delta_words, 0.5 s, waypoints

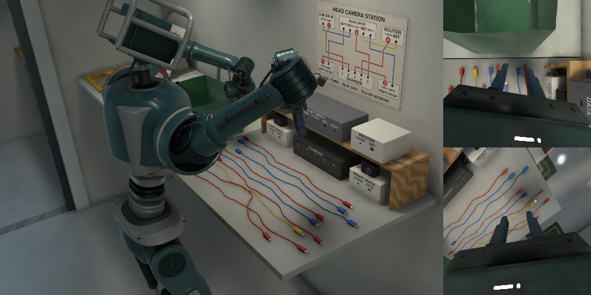R 178 637 1291, 17 98 -10, 6 -11 -99, 38. L -8 751 1794, -20 86 47, 95 6 30, 38. Base. Camera 933, -4 46 88, 100 9 0

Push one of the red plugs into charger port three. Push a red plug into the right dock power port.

R right 85 down 108 away 2 tipnear 4 cw 29 tipright 13 close 18 L right 17 down 62 away 23 tipaway 3 ccw 6 tipright 1 close 18 B500500500
